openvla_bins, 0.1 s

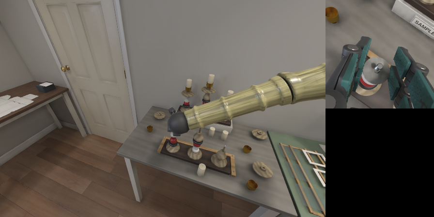R 64 103 728, 0 20 98, 100 -1 0, 36. Base. Camera 694, 0 -82 -58

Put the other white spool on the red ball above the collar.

128 132 131 128 128 128 61 128 128 128
